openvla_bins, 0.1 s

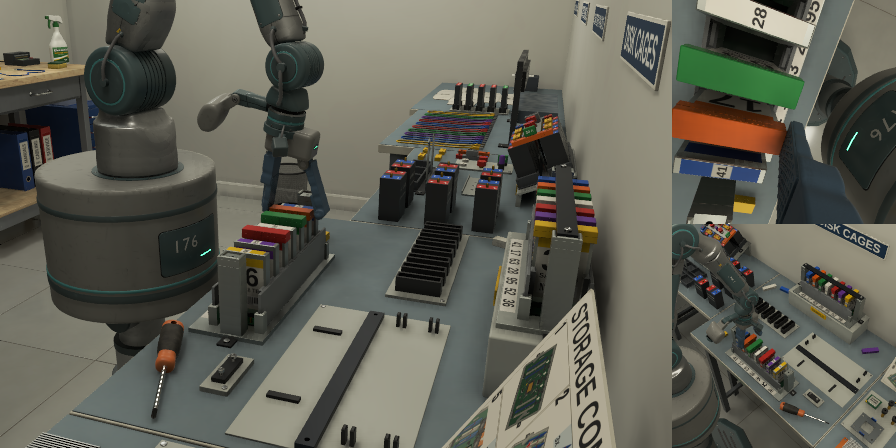R -114 -35 1155, -19 90 40, -94 -29 19, 84. Base. Camera 1343, 2 -94 -34

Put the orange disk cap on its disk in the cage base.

128 128 128 128 128 128 253 128 128 128
